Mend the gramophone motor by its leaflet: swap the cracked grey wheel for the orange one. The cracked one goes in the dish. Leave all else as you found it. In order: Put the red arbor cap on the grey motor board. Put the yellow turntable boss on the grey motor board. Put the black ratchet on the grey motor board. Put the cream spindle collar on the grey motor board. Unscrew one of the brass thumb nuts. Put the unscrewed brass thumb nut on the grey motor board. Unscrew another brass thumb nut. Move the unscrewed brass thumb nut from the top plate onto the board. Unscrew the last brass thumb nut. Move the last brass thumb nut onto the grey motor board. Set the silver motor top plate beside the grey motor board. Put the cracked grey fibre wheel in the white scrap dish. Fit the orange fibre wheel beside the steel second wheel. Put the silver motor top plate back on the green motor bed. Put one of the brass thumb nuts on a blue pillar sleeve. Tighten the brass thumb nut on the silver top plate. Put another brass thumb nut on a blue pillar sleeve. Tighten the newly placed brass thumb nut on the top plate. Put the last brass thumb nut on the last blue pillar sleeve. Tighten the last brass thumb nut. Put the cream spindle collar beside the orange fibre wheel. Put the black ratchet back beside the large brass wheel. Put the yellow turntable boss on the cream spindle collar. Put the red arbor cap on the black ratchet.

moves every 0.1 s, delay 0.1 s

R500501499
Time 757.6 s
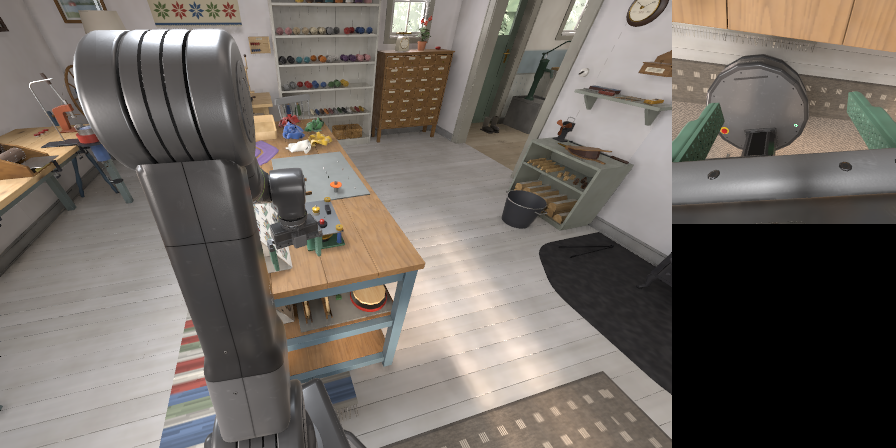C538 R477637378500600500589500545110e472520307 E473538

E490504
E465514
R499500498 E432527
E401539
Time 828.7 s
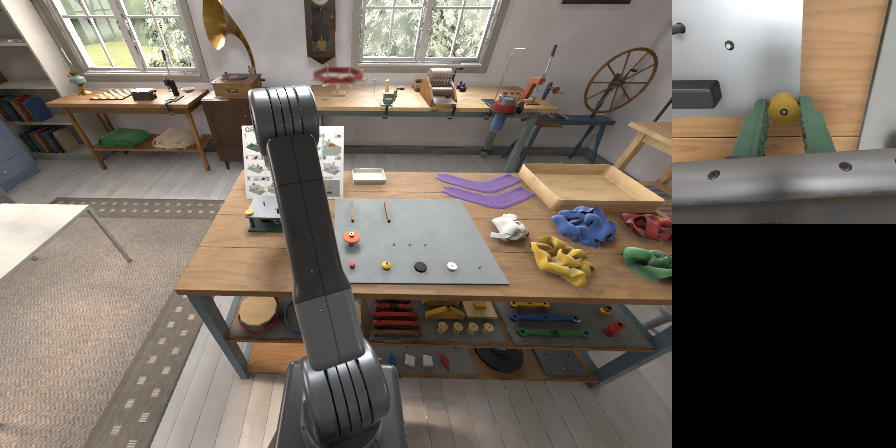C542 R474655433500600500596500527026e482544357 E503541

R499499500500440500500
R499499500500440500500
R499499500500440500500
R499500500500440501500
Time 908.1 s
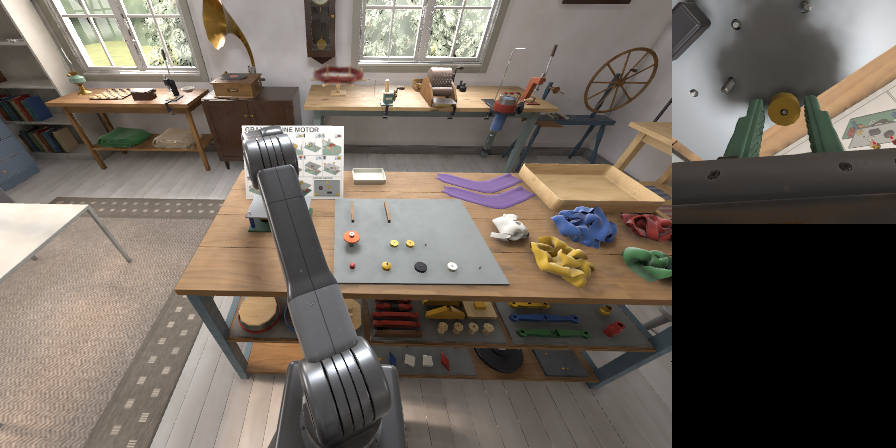C542 R451655461500600500432500573035e470570373 E503541

R501499500500560500500
R501499499499560500500
R501499499500560500500
R500498499500560500500
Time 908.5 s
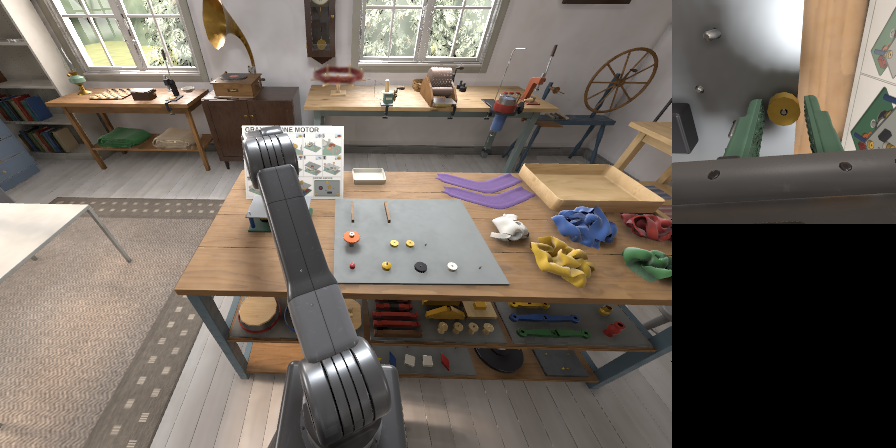C542 R451655461500600500514500599035e470571373 E503541

R500499499500560500500
R501499499500559500500
R501499499500559500500
R501498499500560500500
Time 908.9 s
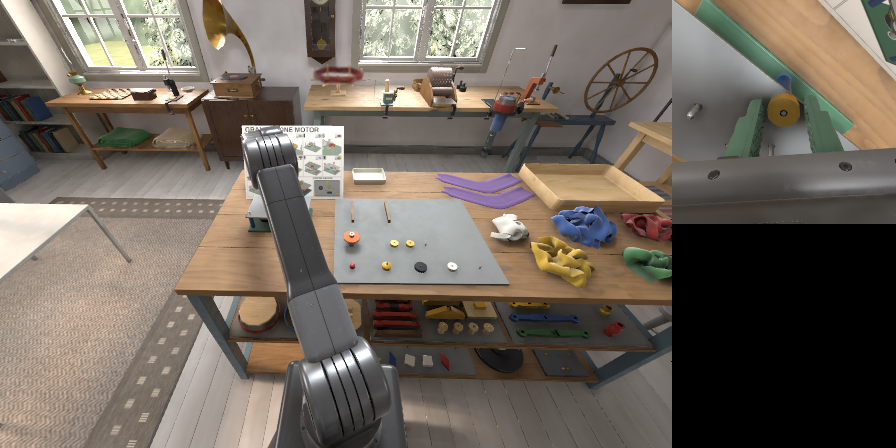C542 R451655461500600500585500552035e470571373 E503541

R501499499500560500500
R501499499500560500500
R501499499500560500500
R501499499501560500500
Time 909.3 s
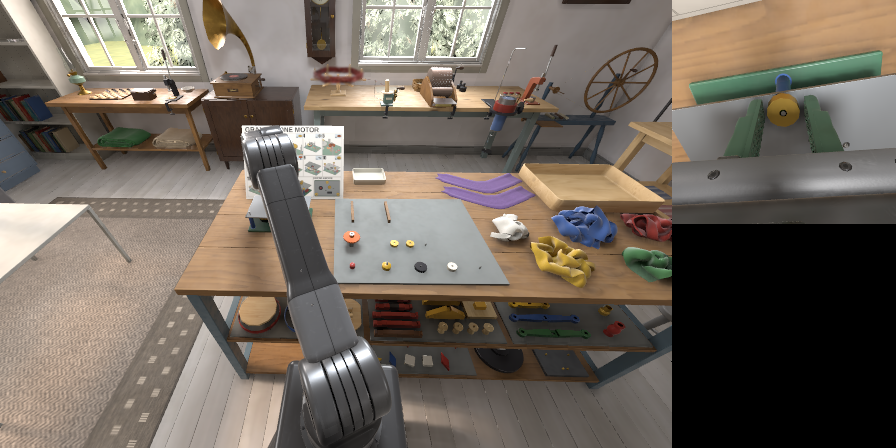C542 R451655461500600500594500467035e470571373 E503541

R501499499501560500500
R501499499500560500500
R501499499500559500500
R501499499500552500500
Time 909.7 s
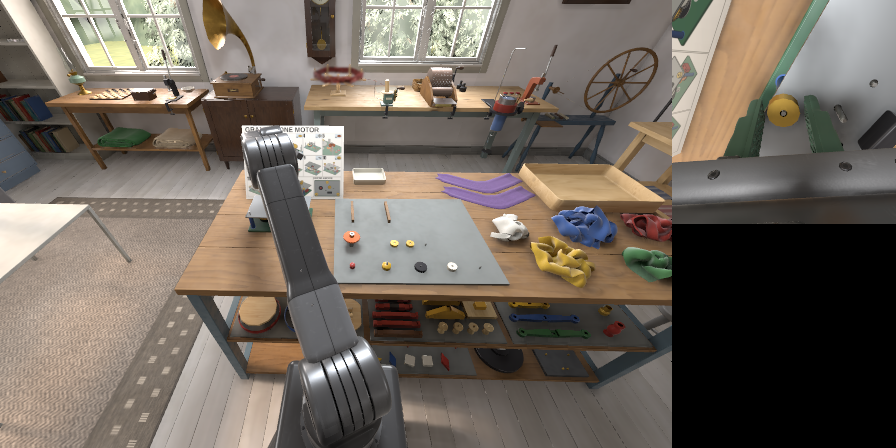C542 R451655461500600500534500406035e470571373 E503541

R500498499500542500465
R501499499500525500500
hold
hold
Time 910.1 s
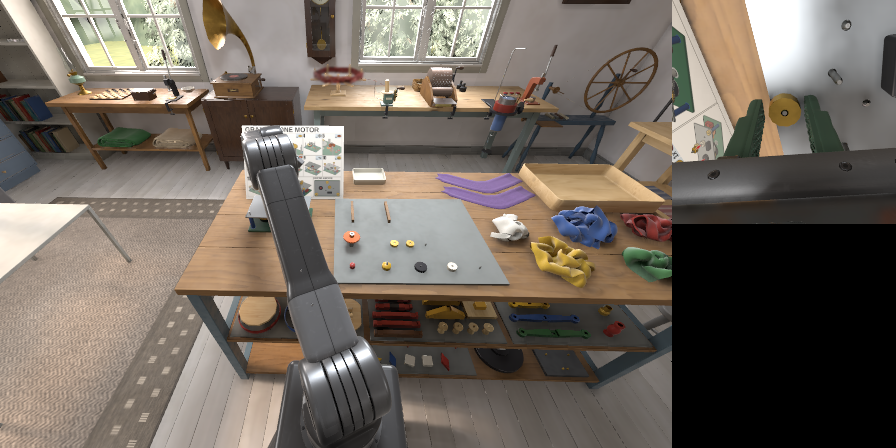C542 R451655461501600499484500401031e469571373 E503541

hold
hold
R501498499501497500500
R501498499501483500500
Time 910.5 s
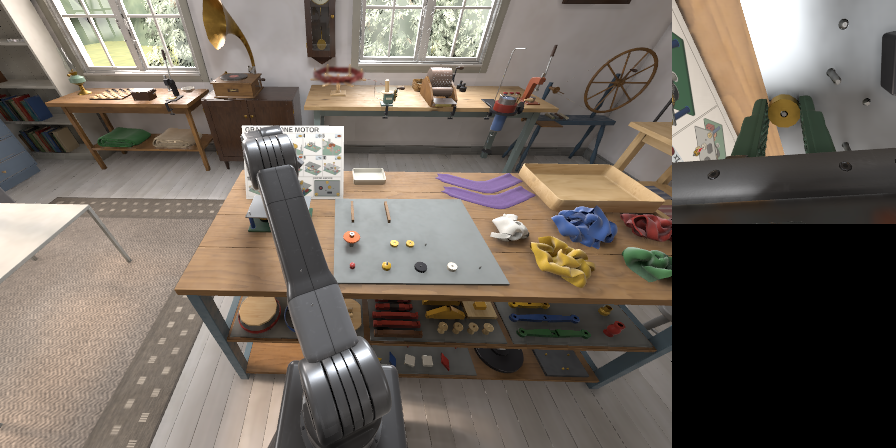C542 R451655461501600499485500401026e470571373 E503541

R501498499500467501500
R501498499500453501500
R501498499500444500500
R501498499500441500500
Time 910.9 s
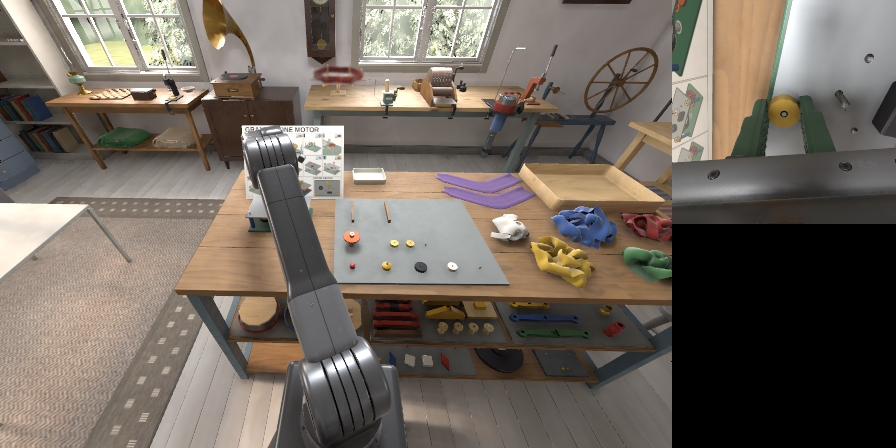C542 R451655461500600500547500412026e470571373 E503541

R501498499500440500500
R501498498500440500500
R501498498500440500500
R501498498500440501500
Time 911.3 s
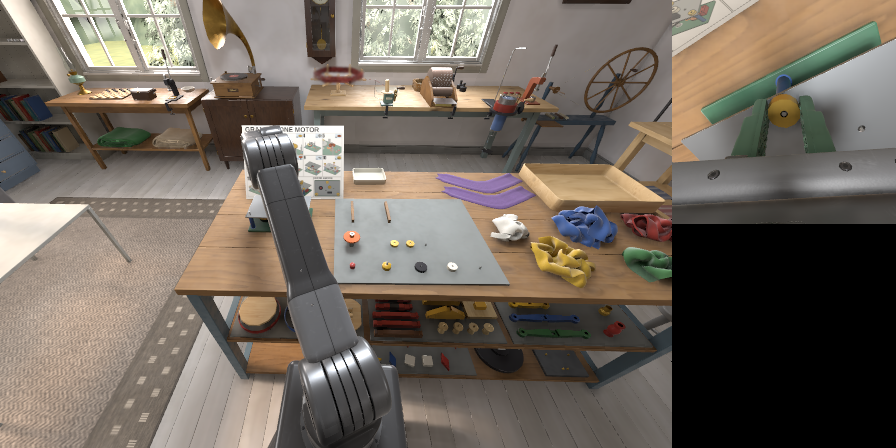C542 R451655461500600500598500481026e470571373 E503541

R501498498500440501500
R502498498500440500500
R502498498500440500500
R502498498500440500500
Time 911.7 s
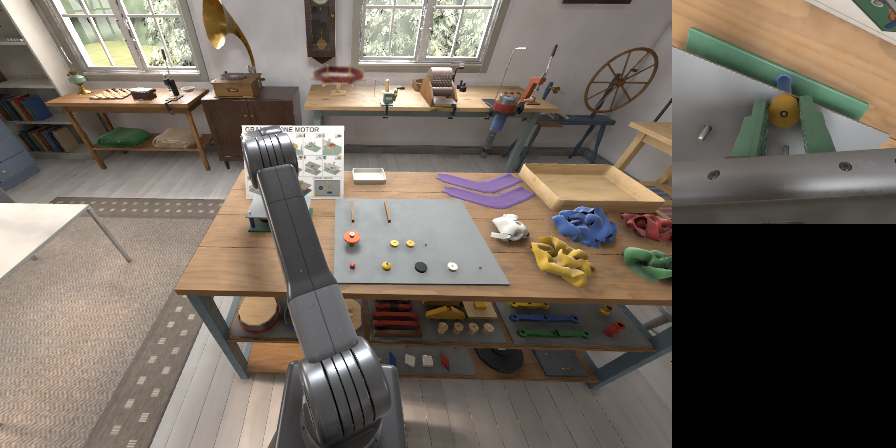C542 R451655461500600500577500564026e470570373 E503541

R502498498500440500500
R502498498500440500500
R502498498500440500500
R502498499500440500500
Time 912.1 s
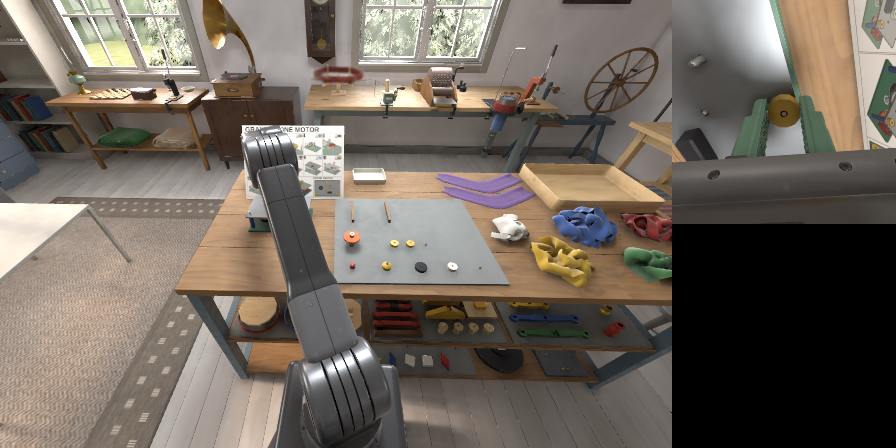C542 R451655461500600500499500600026e470570373 E503541

R502498499500440500500
R502498499500440500500
R502498499500440500500
R502498499500440500500
